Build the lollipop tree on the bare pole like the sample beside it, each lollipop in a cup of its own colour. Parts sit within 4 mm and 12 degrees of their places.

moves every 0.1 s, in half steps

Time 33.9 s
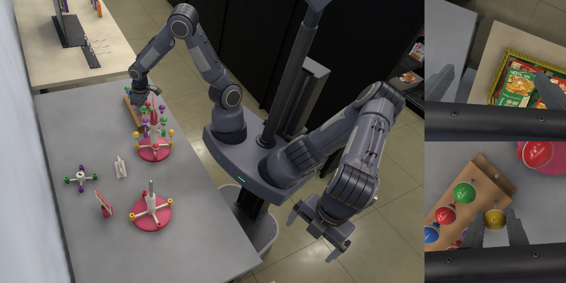C546 R453742518500600501476501403027e496620503 L585671336500600500567500426110e626611402

R500400486500498498500
R496396471
R495400455500496498500
R491408438500494500500
R491418426500492500500
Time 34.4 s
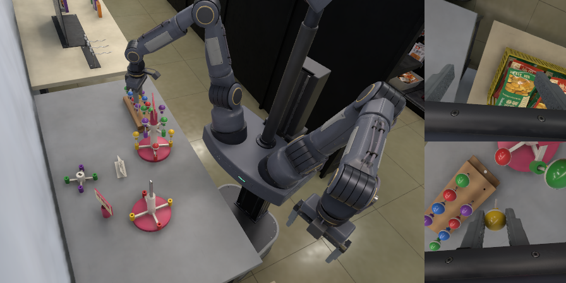C546 R451716509500600501479501402027e514611510 L585671336500600500567500426110e626611402

R493430414500492498500
R496442408500492498500
R501450401498492498500
R509460398498490500500
R520470394500490500500e503496464
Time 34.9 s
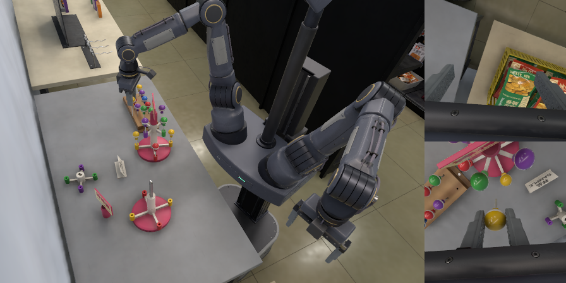C546 R450701484502600501486501401027e516610508 L585671335500600500567500426110e626611402

R528478393500490500500
R534486398500492498500
R539494399498492498500
R543498399498492500500
R545500400498492500500
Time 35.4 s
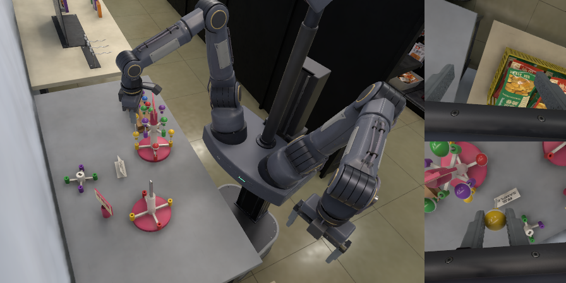C546 R459698457502600501494502400027e517610497 L585671335500600500567500426110e626611402

R547508400500492500500
R548516406500490500500
R554528413498490498500
R559540418498490498500
R561554430500492500500e513512437
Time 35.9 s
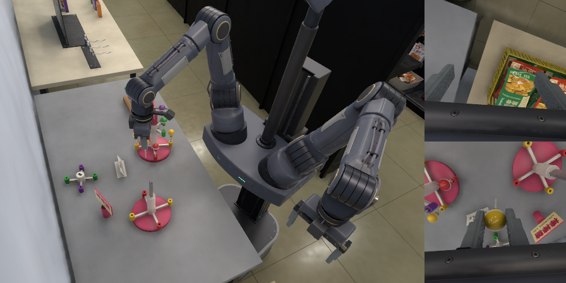C546 R472704431503600502503502400027e519612482 L585672335500600500567500426110e626611402

R562564438500492500500e515514438
R563572447498492500500
R559576454498492498500
R561578459500490498500
R559576458500492500500
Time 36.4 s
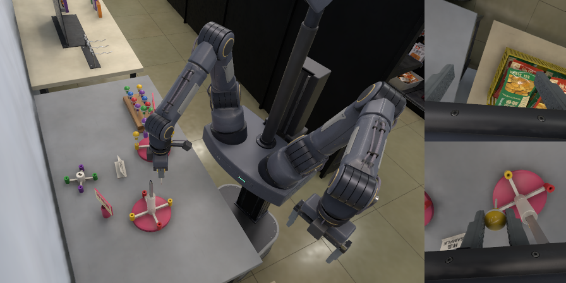C546 R488724417504600503510502401027e521617465 L585672335500600500567500426110e626611402

R552564465498494500500
R538548475498494500500
R520524489
hold
hold
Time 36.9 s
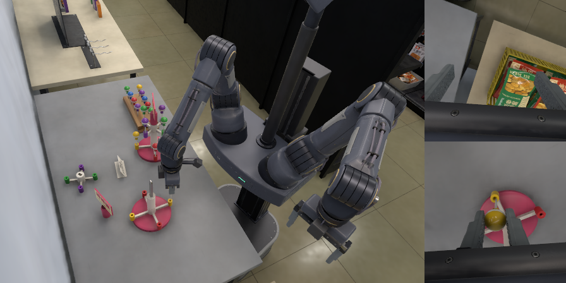C546 R496734410503600502514502401027e523621457 L585672335500600500567500426110e626611402

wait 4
R499500504
hold
hold
hold
R496504501503500496500
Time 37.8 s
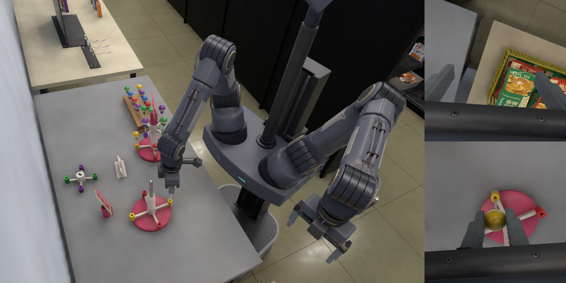C546 R496735411504600502514502401027e523621457 L585672335500600500567500426110e626611402

R493512503505500493500
R493522503505500493500
R497528504
R502532502
R504530503
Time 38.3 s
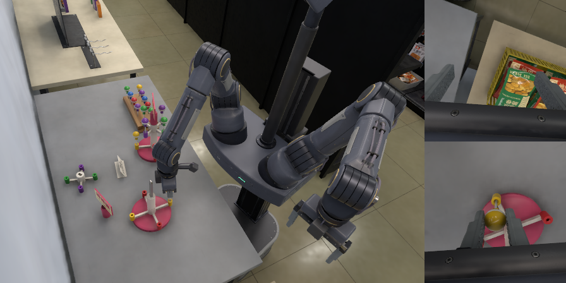C546 R495741411507600505514504401027e519625453 L585672335500600500567500426110e626611402

R501520504
hold
hold
hold
R500498502500500500514
hold
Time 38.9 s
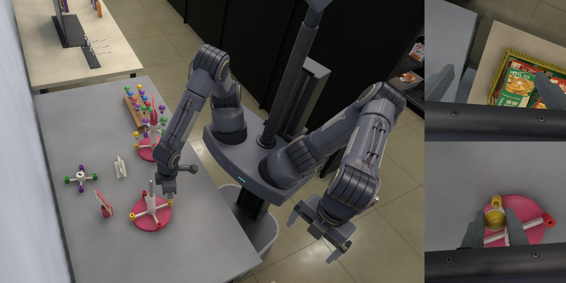C546 R495743411507600505514504401027e519626452 L585672335500600500567500426110e626611402

hold
hold
hold
hold
R498468502
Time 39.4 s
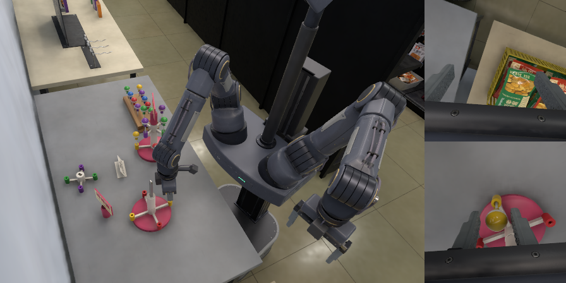C546 R495743411507600506514504401041e519626452 L585672335500600500567500426110e626611402

R494436501
R482412511498502502500
R468404527500504502500
R453406545500508500500
R443416556500510500500
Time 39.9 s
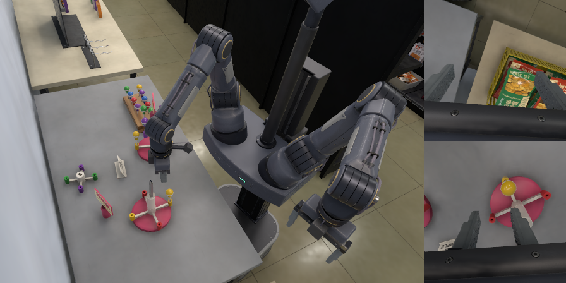C546 R487720417507600504510503401041e520617465 L585672335500600500567500426110e626611402

R438428565500510502500
R437434569500510502500
R438440578500510502500
R441448584500512502500
R444456593500512502500
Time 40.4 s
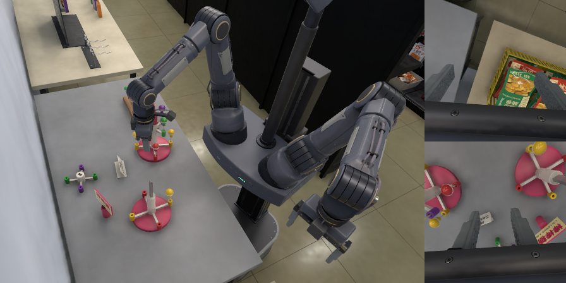C546 R472705434506600503502503400041e518612483 L585672335500600500567500426110e626611402

R449466599500512502500e499490561
R456478607500510502500e501492561
R462488607500510502500
R465494610500512502500
R465496610500512502500
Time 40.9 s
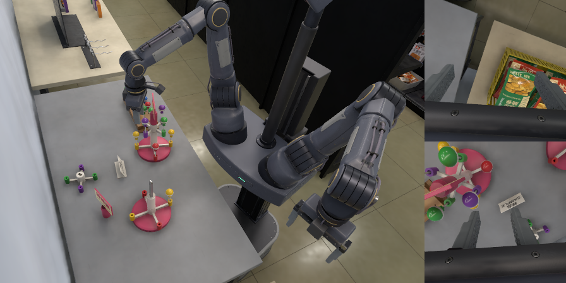C546 R461700462505600501491502400041e518610501 L585671335500600500567500426110e626611402

R469500611500510502500
R469502613500510502500
R473510613500510502500
R479520612502512502500
R486532607502512502500
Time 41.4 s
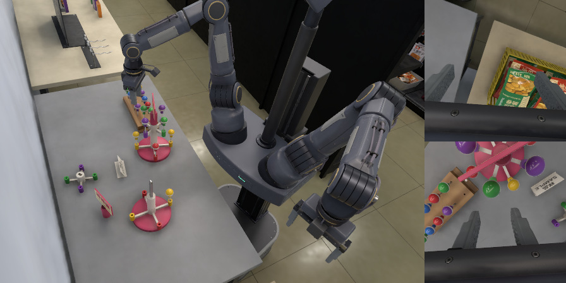C546 R453703494503600501480501402041e519610513 L585671336500600500567500426110e626611402

R492544606500512502500
R501558601500512502500
R509566590500510502500
R514574585502510502500
R516578581502512502500
